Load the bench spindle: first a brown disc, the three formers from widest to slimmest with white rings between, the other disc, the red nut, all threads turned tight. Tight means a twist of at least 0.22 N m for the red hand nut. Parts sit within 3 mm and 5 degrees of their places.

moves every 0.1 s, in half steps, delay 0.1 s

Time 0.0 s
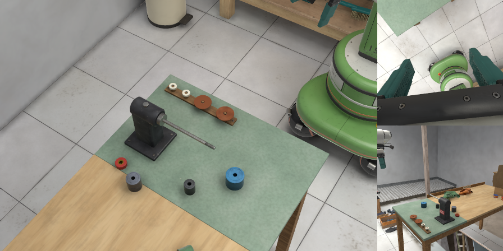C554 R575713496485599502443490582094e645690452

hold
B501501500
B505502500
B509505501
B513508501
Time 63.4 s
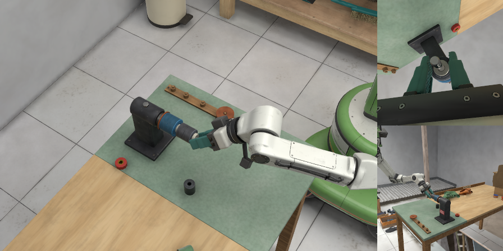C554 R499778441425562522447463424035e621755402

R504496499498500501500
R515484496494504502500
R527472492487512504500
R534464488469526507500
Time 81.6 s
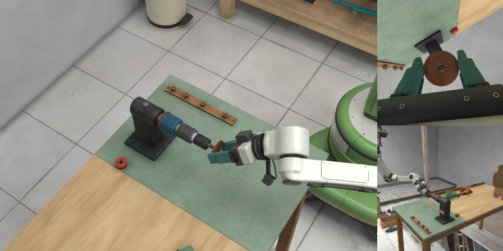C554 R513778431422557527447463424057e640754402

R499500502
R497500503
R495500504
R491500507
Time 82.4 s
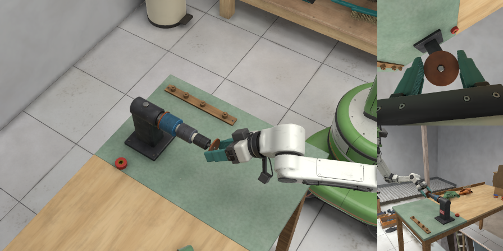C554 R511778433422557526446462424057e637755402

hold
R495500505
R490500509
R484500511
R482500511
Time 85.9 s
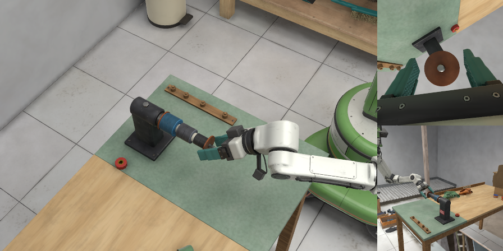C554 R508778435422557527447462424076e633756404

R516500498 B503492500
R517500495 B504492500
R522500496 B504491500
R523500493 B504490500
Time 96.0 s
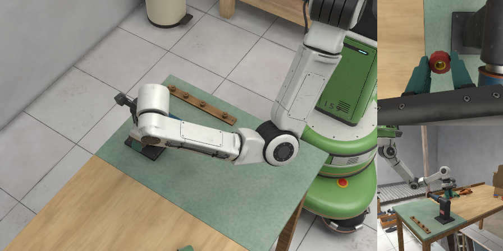C554 R463775441471593520539492592035e554759426

R601448482548482545500
R603454481548486547500
R607464480548492547500
R609474480547496547500
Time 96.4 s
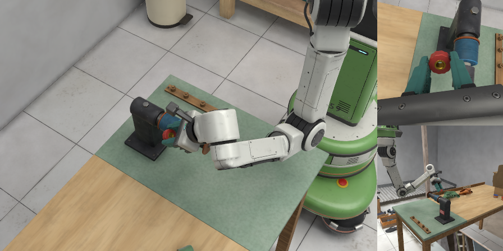C554 R484764436439568542531472591035e575773449

R609494482543498548500
R605516483540498547500
R582544489535500542500
R555564495529500536500
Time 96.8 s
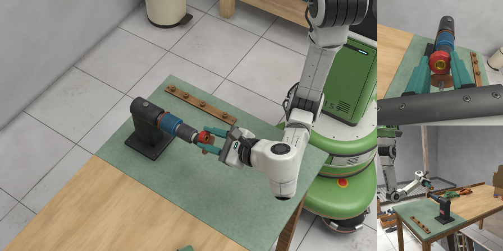C554 R507762432421528555541457580035e578776473

R527564499520500528500
R509550502514500519500
R501528502507500509500
R499510502
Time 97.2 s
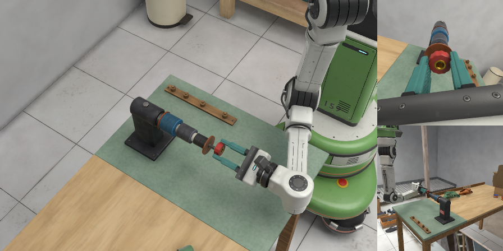C554 R514774432418501557550454573035e578775479

hold
R500500500
hold
R498500501
R496500501
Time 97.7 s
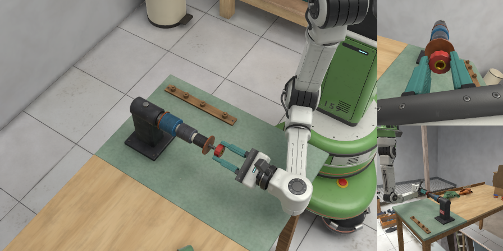C554 R514775432418500557551454573035e578775479

R493500504
R491498507
R491498507
R491500507
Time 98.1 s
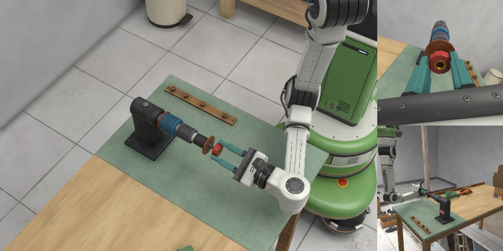C554 R513775433418500557551454573035e578775480

R490500507
R490500507
R491498507
R491498507
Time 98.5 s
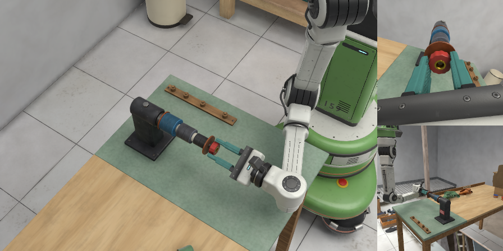C554 R511775434418500557551454573035e578775481

R493500506
hold
R497500503
R500500500
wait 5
R498500501488500510500
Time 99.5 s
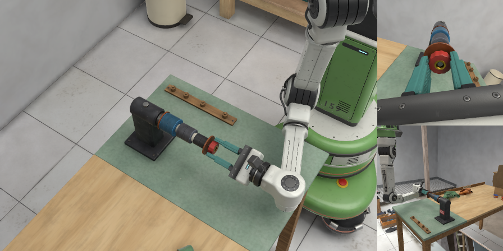C554 R510775435418500557551454573035e577775481

R498500501460500528500
R500500500438502545500
R500500500429502551500
R498500501429500551500
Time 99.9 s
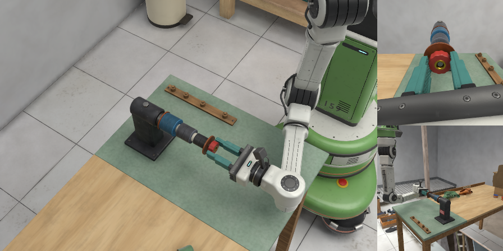C554 R510775435418500557557491581035e578775481

R498500501429500551500
R498500501429502549500
R500500500429502549500
R500500500427500552500
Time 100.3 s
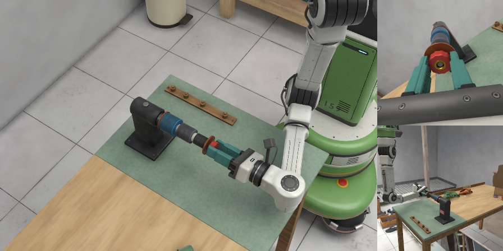C554 R510775435418500557549552570035e578775481

R498500501427500550500
R498500501429500549500
R498500501429500549500
R500500500429500549500
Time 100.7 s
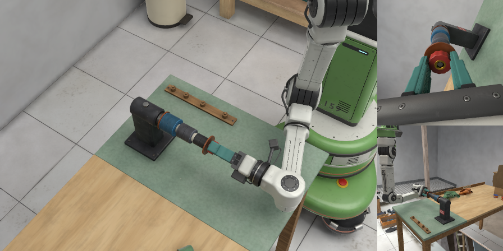C554 R510775435418500557522593531035e579775481

R500500500429500549500
R500500500427500550500
R498500501427500550500
R498500501429500549500
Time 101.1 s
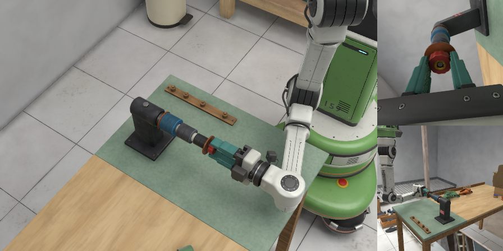C554 R510775435418500558486597479035e579775481

R498500501429500549500
R498500501429500549500
R498500501429500549500
R498500501429500549500
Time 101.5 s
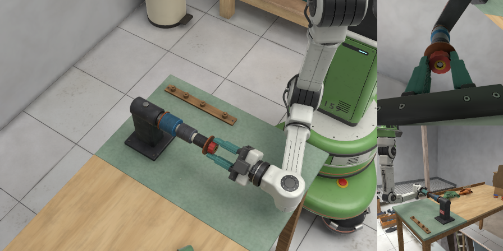C554 R510775435418500558455563437035e580775481

R498500501427500552500
R498500501427500552500
R498500501429498549500
R498500501429498549500
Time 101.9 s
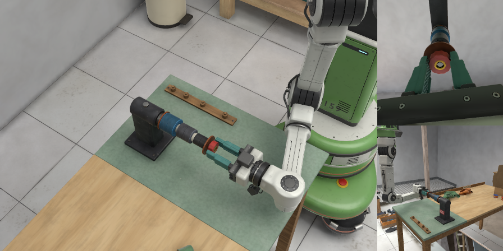C554 R510775435418500558442504418035e580775480

R498500501429500551500
R498500501429500551500
R498500501429498551500
R498500501429500551500
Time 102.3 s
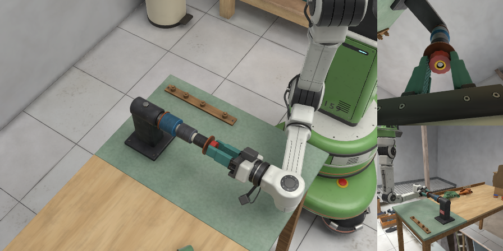C554 R510775435418500558452444432035e581775480

R498500501429500551500
R498500501443498541500
R498500501469498521500
hold
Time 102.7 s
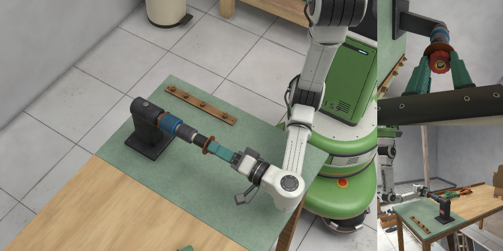C554 R510775435418500558476409466035e581775480

hold
R498500501502500499510
R499500502507500496500
R499500502539498475500
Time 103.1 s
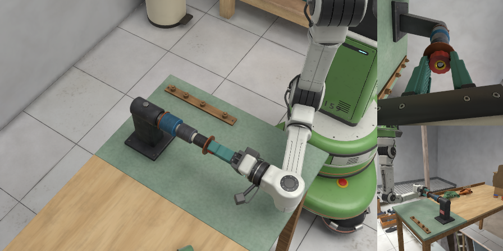C554 R510775435418500558477408468035e581775480

R499500502571498451500
R500500500588500438500
R500500500590500437500
R500500500590500437500
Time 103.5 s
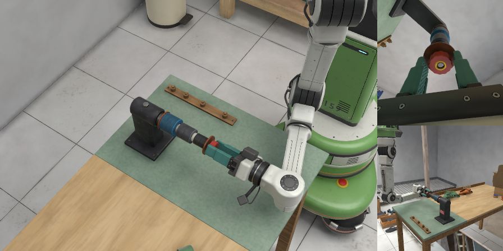C554 R510775435418500557451448430045e581775481

R500500500590500437500
R500498500590500435500
R500498500590500435500
R500500500590500437500
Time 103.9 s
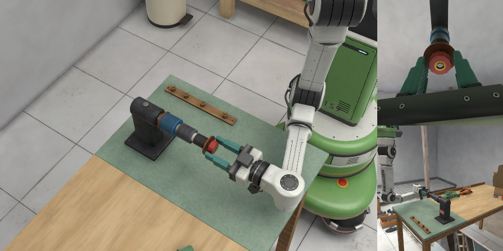C554 R510775435418501557445526421045e581775481

R502500499590500437500e492500500
R500500500592500437500
R500500500592500437500
R500500500590500437500
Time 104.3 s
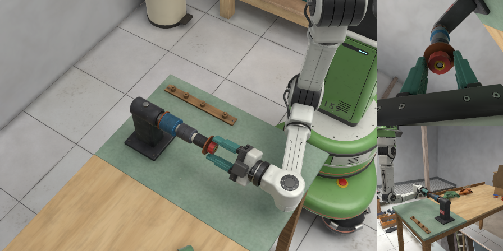C554 R510775435418500557473588461045e580775481

R500498500590500435500
R500498500590500435500
R500500500590500437500
R501500502590500437500
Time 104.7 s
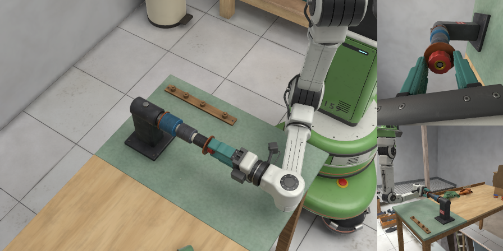C554 R510775435418501557518595524045e581775480

R501500502590500437500
R500500500590500437500
R500500500590500437500
R500498500590500437500
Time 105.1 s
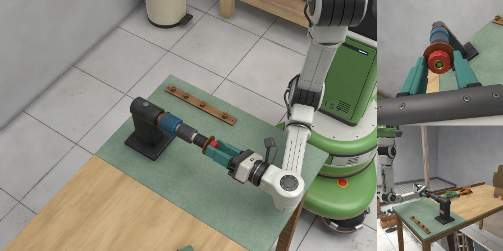C554 R510775435418500558552544573045e581775480

R500498500592500437500
R500500500592500437500e492500502
R500500500590500437500
R500500500590500435500
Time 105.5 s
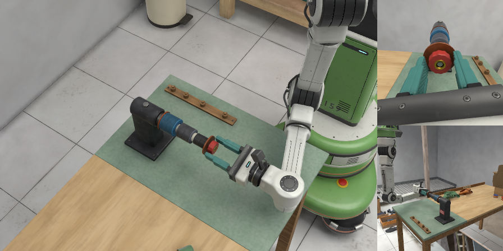C554 R510775435418499558554465576045e580775480

R500498500590500435460
R500498500590500437460
R500500500585500441460
R500500500554500462500
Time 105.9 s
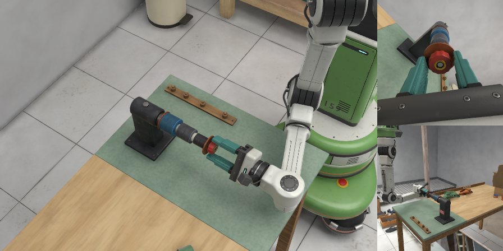C554 R510775435418499558523408532045e580775481

hold
R500500500503500497461
R500500500500500500500
hold
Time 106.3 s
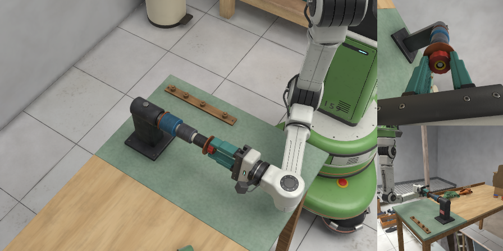C554 R510775435418500558513402517034e580775481

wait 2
R500500500464500527500
R500500500425500552500
R500500500410500563500
R500500500410500565500
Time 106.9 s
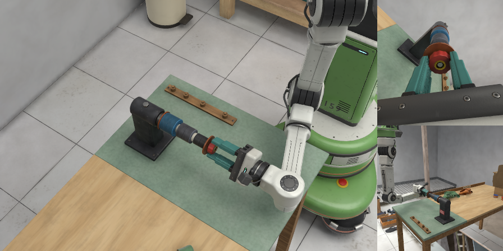C554 R510775435418500558534419548034e580776480

R500500500410500565500
R500500500408500565500
R500500500408500565500
R500500500410500565500e494498502
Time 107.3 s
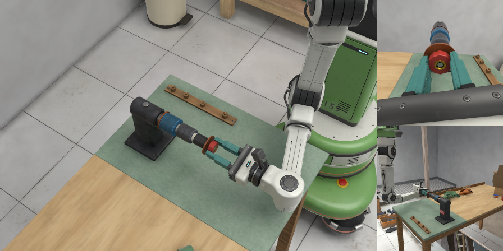C554 R510775435418500558557488581034e581776480

R500500500410500565500
R501500502408500565500
R501500502408500565500
R500500500410500563500
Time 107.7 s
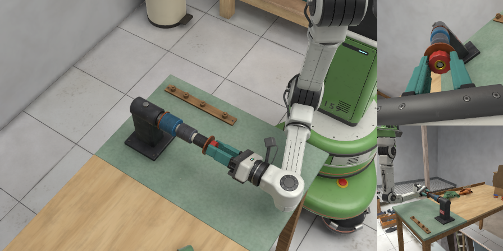C554 R510775435418500558545564563034e580775481

R500500500410500563500
R500500500408500565500
R500500500408500565500
R500502500408500563500
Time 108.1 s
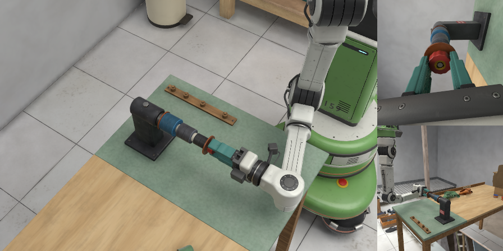C554 R510775435418500557504600505034e581775480

R500502500408500563500
R500502500410500563500
R500502500410500563500
R500500500408500563500
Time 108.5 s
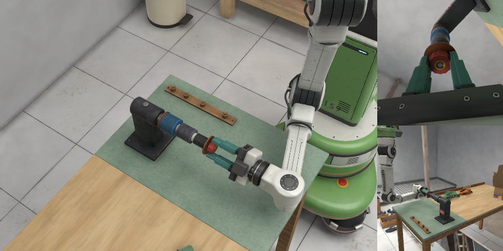C554 R510775435418500557461574444034e581775481

R500500500408500563500e494500502
R500500500408500565500
R500500500408500565500
R500500500410500563500
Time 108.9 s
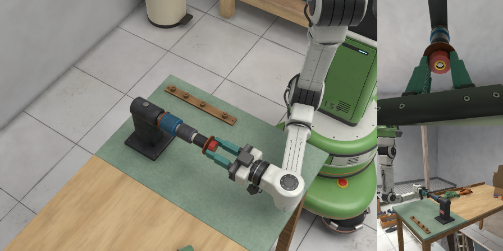C554 R510775435418500557443501418034e581775481

R500500500410500563500
R500500500408500565511
R500500500408500565500
R500500500415500559500
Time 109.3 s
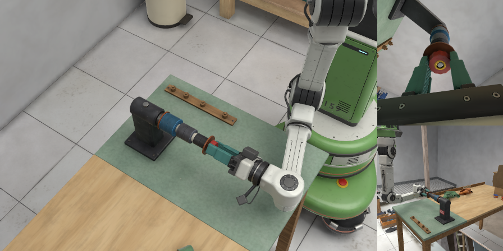C554 R510775435418500557461428443034e581775481

R500500500446500538500
R500500500479500514500
hold
hold
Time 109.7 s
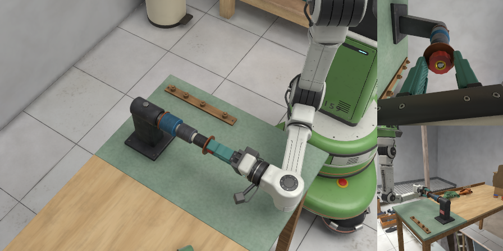C554 R510775435418500557480407470045e581775480

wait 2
R500500500537500475500
R500500500575500448500
R500500500590500437500
R500500500590500437500
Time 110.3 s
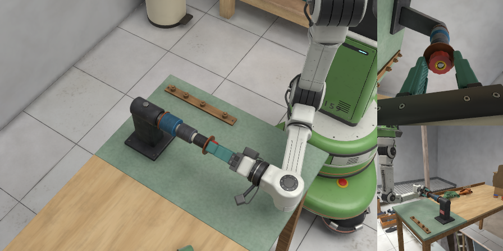C554 R510775435418500557464423448045e582775480

R501500502590500435500e492500502
R501500502592500435500
R500500500592500437500
R500500500590500437500
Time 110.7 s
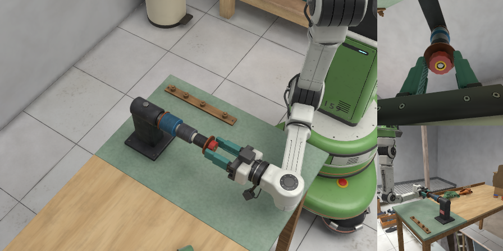C554 R510775435418500557443493418045e581775481

R500498500590500437500
R500498500592500435500
R500500500592502435500
R500500500590500437500
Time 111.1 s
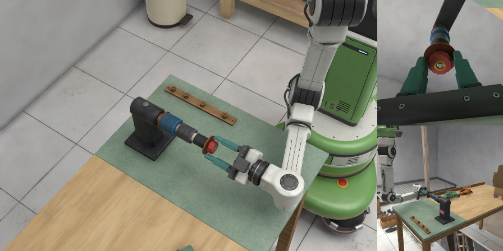C554 R510775435418500557458568439045e581775481

R500500500590500437500
R500498500592500437500
R500498500592500437500
R500500500590500435500
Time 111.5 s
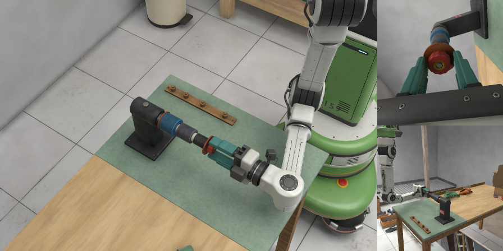C554 R510775435418500558499600499045e581775480

R501500502590500435500e492500502
R500500500592500437500
R500500500592500437500
R500500500590500437500
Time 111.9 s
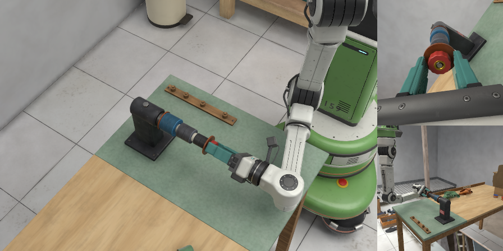C554 R510775435418500558542570559045e580775481

R500498500590500437500
R500498500592500435500
R500500500592500435500
R500500500590500437500
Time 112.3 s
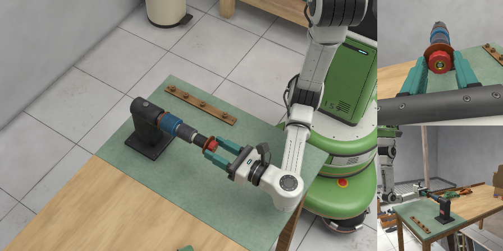C554 R510775435418500558558495581045e580775480

R500500500590500437500
R500500500592500435460
R500498500592500435460
R500498500585500441460
